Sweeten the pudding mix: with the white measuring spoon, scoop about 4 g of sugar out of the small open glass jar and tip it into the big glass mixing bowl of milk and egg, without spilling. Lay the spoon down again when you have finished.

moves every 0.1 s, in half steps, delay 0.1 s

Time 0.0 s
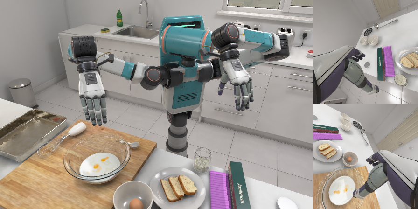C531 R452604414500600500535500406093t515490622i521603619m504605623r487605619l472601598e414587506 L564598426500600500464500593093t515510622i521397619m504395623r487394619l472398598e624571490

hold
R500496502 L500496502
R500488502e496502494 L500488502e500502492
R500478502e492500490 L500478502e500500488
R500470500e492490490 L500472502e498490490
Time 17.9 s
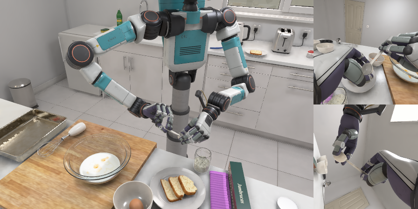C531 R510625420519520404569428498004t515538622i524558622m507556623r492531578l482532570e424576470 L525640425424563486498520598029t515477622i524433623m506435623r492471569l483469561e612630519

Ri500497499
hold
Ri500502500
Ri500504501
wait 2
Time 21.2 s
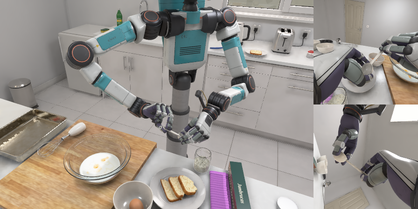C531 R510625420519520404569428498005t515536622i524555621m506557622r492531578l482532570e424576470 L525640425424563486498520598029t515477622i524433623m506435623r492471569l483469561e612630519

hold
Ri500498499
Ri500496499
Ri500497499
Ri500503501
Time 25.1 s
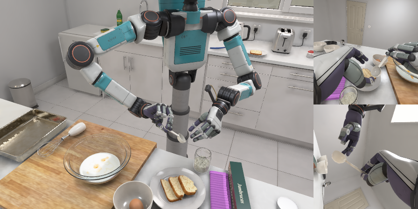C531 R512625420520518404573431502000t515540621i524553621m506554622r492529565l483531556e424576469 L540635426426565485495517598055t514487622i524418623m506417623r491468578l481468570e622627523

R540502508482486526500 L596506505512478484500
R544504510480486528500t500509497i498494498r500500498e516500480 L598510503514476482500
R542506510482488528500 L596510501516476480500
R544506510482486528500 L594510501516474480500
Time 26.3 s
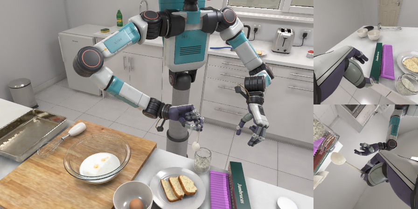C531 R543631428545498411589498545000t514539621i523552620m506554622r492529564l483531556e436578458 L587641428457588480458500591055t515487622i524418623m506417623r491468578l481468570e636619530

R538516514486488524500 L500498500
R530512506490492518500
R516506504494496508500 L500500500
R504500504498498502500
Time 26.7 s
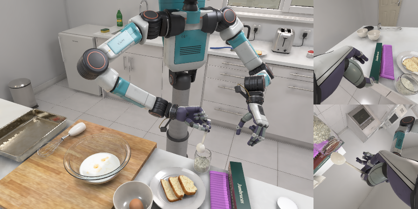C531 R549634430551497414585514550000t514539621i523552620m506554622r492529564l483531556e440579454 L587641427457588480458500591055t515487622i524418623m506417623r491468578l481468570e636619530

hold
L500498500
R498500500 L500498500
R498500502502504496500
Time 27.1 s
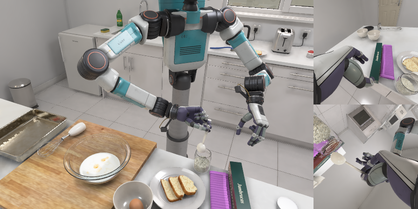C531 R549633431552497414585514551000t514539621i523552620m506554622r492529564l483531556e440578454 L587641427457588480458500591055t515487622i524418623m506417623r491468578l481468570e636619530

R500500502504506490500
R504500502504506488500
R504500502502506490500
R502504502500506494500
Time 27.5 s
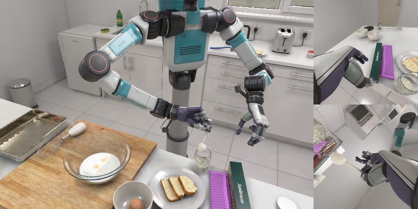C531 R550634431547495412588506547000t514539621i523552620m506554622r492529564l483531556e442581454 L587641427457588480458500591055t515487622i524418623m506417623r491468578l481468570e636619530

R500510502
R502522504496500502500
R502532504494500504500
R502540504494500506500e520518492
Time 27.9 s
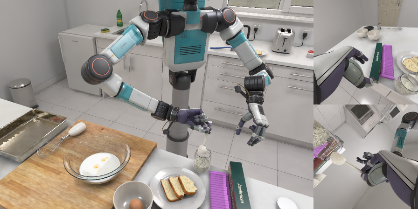C531 R550637431546494412589507546000t514539621i523552620m506554622r492529564l483531556e443584454 L587641427457588480458500591055t515487622i524418623m506417623r491468578l481468570e636619530

R502544504496500506500
R502538502
R500534504
R500534502
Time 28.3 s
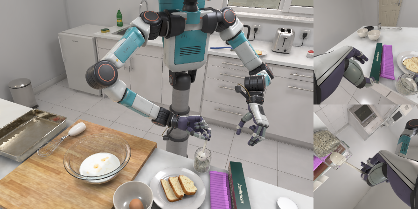C531 R551646432546493412588511546000t514539621i523552620m506554622r492529564l483531556e447588453 L587641428457588480458500591055t515487622i524418623m506417623r491468578l481468570e636620530

R500532498t502510496i500496499m500495498
R498528498
R498520500502500500500
R498512502504500498500
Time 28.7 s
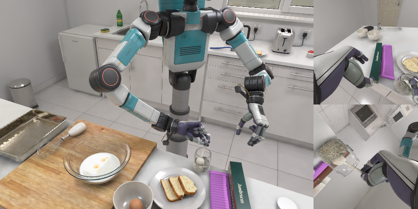C531 R550653432546493412589510545000t514539621i523552620m506554622r492529564l483531556e451593453 L587641427457588480458500591055t515487622i524418623m506417623r491468578l481468570e636620530

R498506500506500494500
R500502496510500488500
R498498494516500484500e506498496
R496498494518500482500
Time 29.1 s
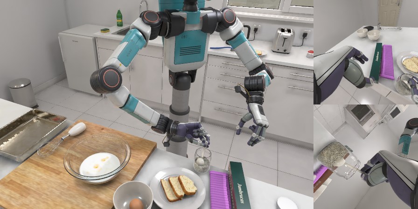C531 R550654431546496411589499546000t514539621i523552620m507555622r492529564l483531556e451593453 L587641427457588480458500591055t515487622i524418623m506417623r491468578l481468570e636619530

R496498494518500482500
R498500496514500486500
R498498498508500490500
R498492500t504510496i499498499m499493496
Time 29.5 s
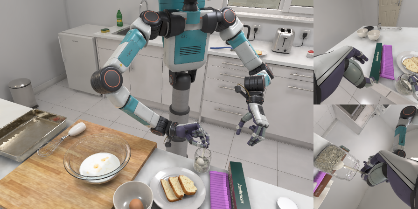C531 R550653430546500411588485545000t513539621i523551620m507555623r492529564l483531556e452594453 L587641427457588480458500591055t515487622i524418623m506417623r491468578l481468570e636619530

R498484500
R498476498
R498470498
R498470500
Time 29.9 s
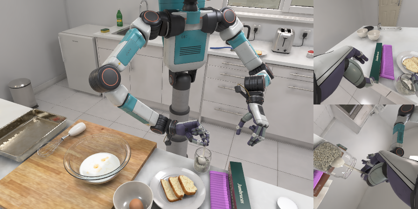C531 R549649430546500411588485545000t514539621i523552620m506554622r492529564l483531556e449592453 L587641427457588480458500591055t515487622i524418623m506417623r491468578l481468570e636619530

R496470498504500496500
R488472490510500488500
R482474484516500482500e486482500
R476476482520500478500e488482500
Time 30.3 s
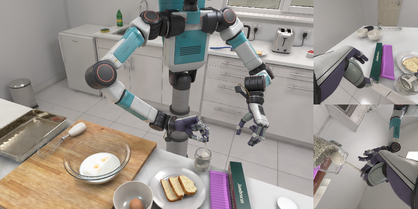C531 R547643427546504411587475543000t515539621i523553621m506554621r492529564l483531556e446588454 L587641427457588480458500591055t515487622i524418623m506417623r491468578l481468570e636620530

R474478482522500474500
R476484480524500472500 L500500500
R480490478524500472500 L502502498
R480492480524500474500i499496498m500495498 L502500500
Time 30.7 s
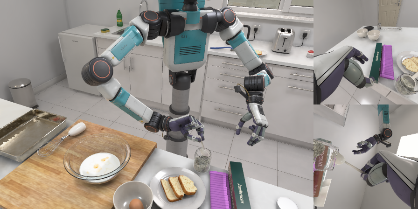C531 R542640423547510412579450537000t515539621i523553621m506554621r492529564l483531556e443586455 L587641427457588480458500591055t515487622i524418623m506417623r491468578l481468570e636619530

R480494482526500474500
R480498484526500472500
R480500486524502472500
R482502486522502474500e504506500
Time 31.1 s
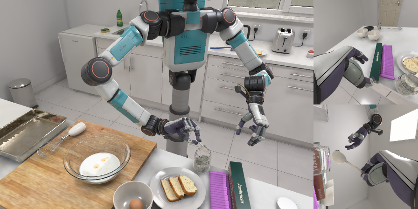C531 R537640419550517415566429525000t515540621i523553620m507554622r492529564l483531556e442587456 L587641427457588480458500591055t515487622i524418623m506417623r491468578l481468570e636619530

R486502488520500478500e506504498
R492500494510500488500
hold
R500500500500500500500
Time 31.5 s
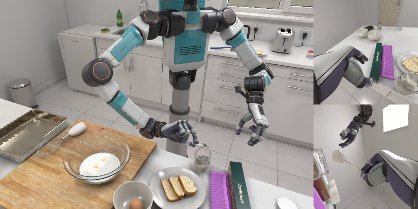C531 R535640418552519417558421518000t515540621i523553620m507554622r492529564l483531556e443588456 L587641427457588480458500591055t515487622i524418623m506417623r491468578l481468570e636619530

hold
hold
Rt501509497i499495499
R502496504496500504500
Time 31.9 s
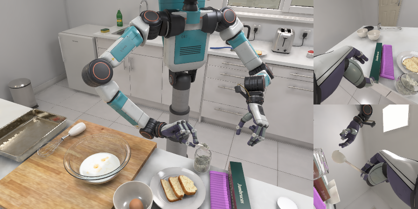C531 R536640418552519417558421518000t515540621i523553621m507554622r492529564l483531556e443588456 L587641427457588480458500591055t515487622i524418623m506417623r491468578l481468570e636619530

R506492508488500514500
R510488510480500524500
R514488514476498528500
R516490516476498528500
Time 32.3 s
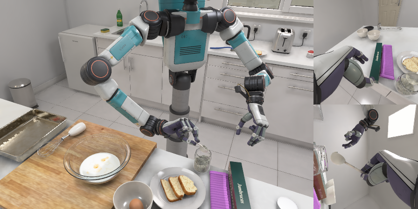C531 R538638420549516415570434528000t515539621i523552620m507554622r492529564l483531556e441585456 L587641427457588480458500591055t515487622i524418623m506417623r491468578l481468570e636619530

R516490514476498526500e498484494
R516492514476498526500
R518494516476498528500
R518496518476498528500
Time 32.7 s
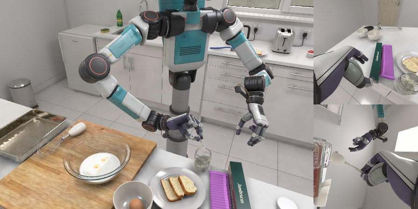C531 R541636422548511413580453538000t515539621i523552620m507554622r492529564l483531556e441583456 L587641427457588480458500591055t515487622i524418623m506417623r491468578l481468570e636620530

R518498518476496526500
R518500518476496528500
R520502518476498528500e506492492
R518502518478498526500
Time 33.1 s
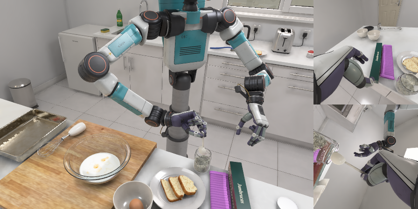C531 R545636426548504412587482546000t515539621i523552620m507554622r492529564l483531556e441581455 L587641427457588480458500591055t515487622i524418623m506417623r491468578l481468570e636619530

R516504516480498524500
R512502514484500518500
R506502508492500510500
R500500500500500500500
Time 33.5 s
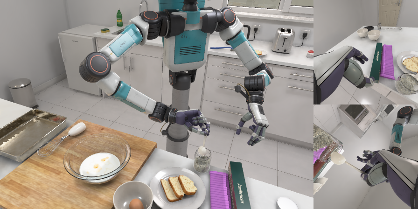C531 R548637429548500412588500548000t515539621i523552620m507554622r492529564l483531556e442581454 L587641428457588480458500591055t515487622i524418623m506417623r491468578l481468570e636620530

R494498494506500492500
R488496492512500488500
R484494488518500480500
R482494482522500474500
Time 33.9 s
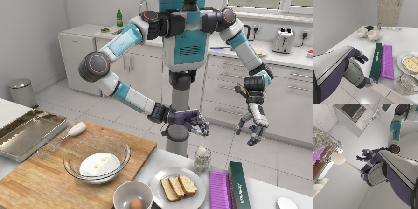C531 R546636427548503412587487548000t515539621i523552620m507554622r492529564l483531556e440581455 L587641427457588480458500591055t515487622i524418623m506417623r491468578l481468570e636619530

R482496482524500474500
R480498482526500474500
R480500482526500472500e504502498
R480502482524500472500
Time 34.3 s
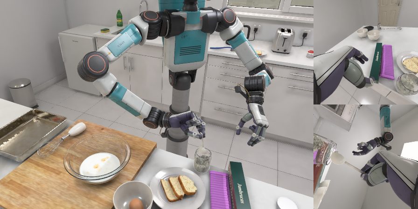C531 R542636423550510414581460542000t515539621i523552620m507554622r492529564l483531556e440581455 L587641427457588480458500591055t515487622i524418623m506417623r491468578l481468570e636620530

R482504484524500474500
R482506484524500474500
R484508486524500472500t502510496i500497499
R484510486524502472500
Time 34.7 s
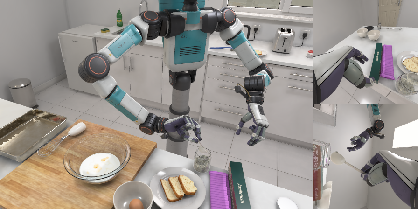C531 R538637420552515416572440535000t515539621i523552620m507554622r492529564l483531556e440583456 L587641427457588480458500591055t515487622i524418623m506417623r491468578l481468570e636620530

R486510486524502474500
R488508490520500478500
R492504496512500488500e508504496
hold
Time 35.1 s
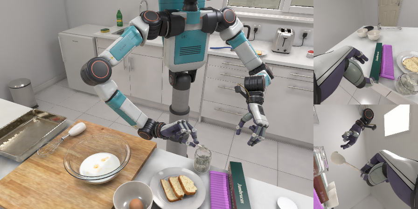C531 R535640417555519419560423523000t515539621i524552621m507554622r492529564l483531556e442586456 L587641427457588480458500591055t515487622i524418623m506417623r491468578l481468570e636619530

hold
hold
R500500500
hold
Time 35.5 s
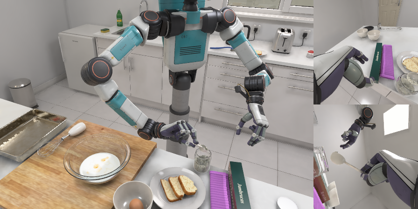C531 R535640417555519419560423522000t515539621i524552621m507554622r492529564l483531556e442586456 L587641427457588480458500591055t515487622i524418623m506417623r491468578l481468570e636619530

hold
R486490502500502500500
R468478502502506500500
R454470500502508500500
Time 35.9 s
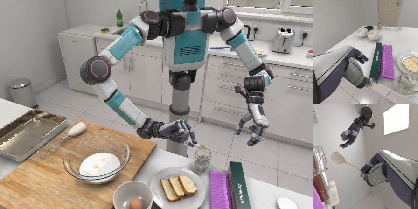C531 R532638417553520418560423520000t515539621i524552621m507554622r492529564l483531556e439584457 L587641428457588480458500591055t515487622i524418623m506417623r491468578l481468570e636619530

R448466498504510500500
R440462498504510498500
R432462500504512498500
R426468500504512500500
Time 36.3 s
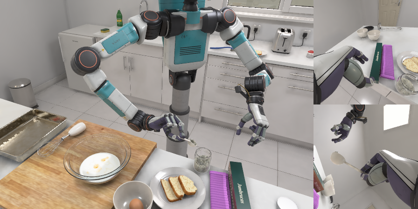C531 R518630417546522414561422513000t515539621i524552621m507554622r492529564l483531556e428577465 L587641427457588480458500591055t515487622i524418623m506417623r491468578l481468570e636619530

R426474500502512500500
R426486502500514500500
R426494502500514500500
R424498502500514500500
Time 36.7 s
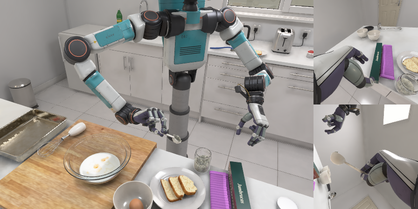C531 R504627417538523411563422507000t515539621i524552621m507554622r492529564l483531556e421572473 L587641427457588480458500591055t515487622i524418623m506417623r491468578l481468570e636619530

R418498502500516502500
R414498504498516504500
R412496504498518504500
R410498504498518504500
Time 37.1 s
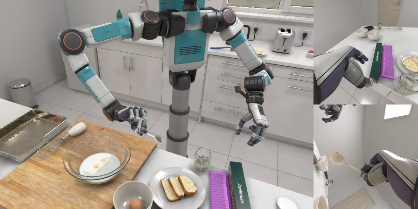C531 R485626417527523407564424500000t515539621i524552621m507554622r492529564l483531556e415567481 L587641427457588480458500591055t515487622i524418623m506417623r491468578l481468570e636619530

R408496505496518504500
R408496507496518506500
R412496504496518506500
R414496504496516506500
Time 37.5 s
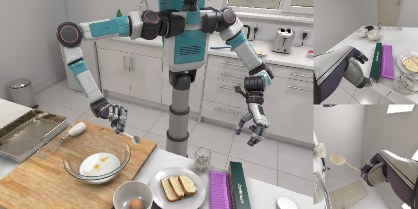C531 R462625418512522403567426492000t515539621i524552621m507554622r492529564l483531556e410561491 L587641427457588480458500591055t515487622i524418623m506417623r491468578l481468570e636619530

R418496504496514508500
R424496504496514508500
R430494502494512508500
R438494502494510510500
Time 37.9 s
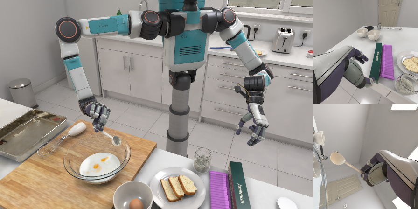C531 R444624418501518402570430487000t515539621i524552621m507554622r492529564l483531556e409558495 L587641427457588480458500591055t515487622i524418623m506417623r491468578l481468570e636619530

R448494502494506512500e494494516
R458496502496504514500e494496514
R466496502494502516500t503510496m499494497e496494512
R476498502494498524500
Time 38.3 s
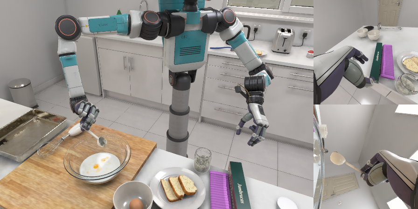C531 R435623419496515401576436488000t515539621i524553621m507554622r492529564l483531556e408556498 L587640428457588480458500591055t515487622i524418623m506417623r491468578l481468570e636620530

R486502498494496532500
R494504500494496536500
R500504502494496536500
R506506504494496536500
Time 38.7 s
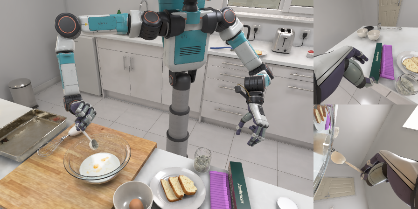C531 R432624419496508400591459493000t515539621i524553621m506554622r492529564l483531556e407554500 L587641427457588480458500591055t515487622i524418623m506417623r491468578l481468570e636620530

R512508502496496536500
R520508502496496534500
R526506504496494534500
R528508504496494536500
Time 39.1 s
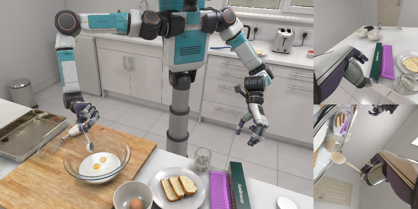C531 R436626419498504400599485497000t515539621i524553621m506554622r492529564l483531556e407552502 L587641427457588480458500591055t515487622i524418623m506417623r491468578l481468570e636620530

R526510504496496536500
R528510504496498536500
R528512504496498536500
R528512504498496536500
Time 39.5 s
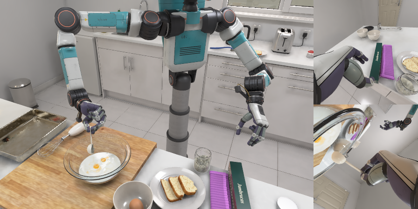C531 R442628420499501400600510499000t515539621i524553621m506554622r492529564l483531556e407551503 L587641427457588480458500591055t515487622i524418623m506417623r491468578l481468570e636620530

R526514504498496536500
R524516504498498536500
R524518502498498536500
R524518504498496534500e498506506
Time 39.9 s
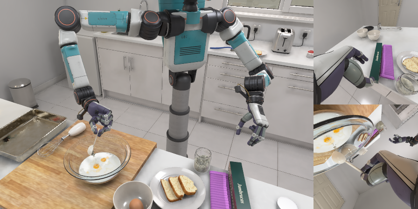C531 R448632420502499400592540501000t515539621i524553621m506553622r492529564l483531556e407550504 L587641427457588480458500591055t515487622i524418623m506417623r491468578l481468570e636620530

R522520504496496532500
R518518504496498530500
R514518506498498526500t501510496m499495498
R510510504500498514500
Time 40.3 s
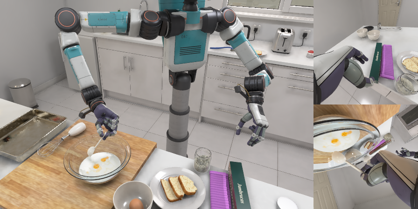C531 R452636422504497400580560501000t515539621i524553621m506553622r492529564l483531556e406552504 L586641428457588480458500591055t515487622i524418623m506417623r491468578l481468570e636619530

hold
hold
R500498498500500500500
hold
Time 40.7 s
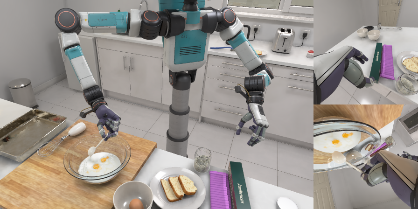C531 R453637421505497400579561502000t515539621i524553621m506554622r492529564l483531556e406552504 L587641427457588480458500591055t515487622i524418623m506417623r491468578l481468570e636619530

hold
hold
hold
hold
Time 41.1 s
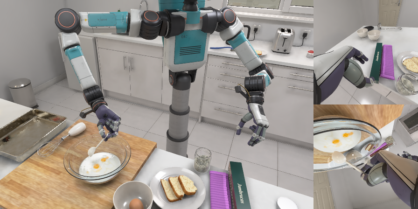C531 R453637421505497400579561502000t515539621i524553621m506554622r492529564l483531556e407552504 L587641427457588480458500591055t515487622i524418623m506417623r491468578l481468570e636619530

hold
hold
hold
hold
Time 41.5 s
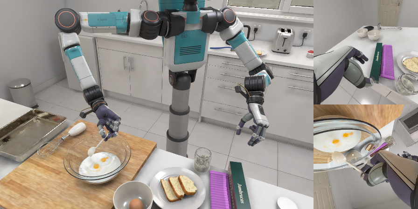C531 R453637421505497400579561502000t515539621i524553621m506554622r492529564l483531556e407552504 L587641427458588480458500591055t515487622i524418623m506417623r491468578l481468570e636619530

hold
hold
hold
hold
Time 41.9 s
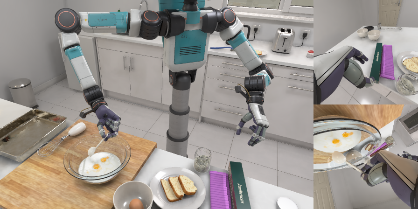C531 R453637421505497400579561502000t515539621i524553621m506554622r492529564l483531556e407552504 L587641427458588480458500591055t515487622i524418623m506417623r491468578l481468570e636619530

hold
hold
hold
Ri498495498
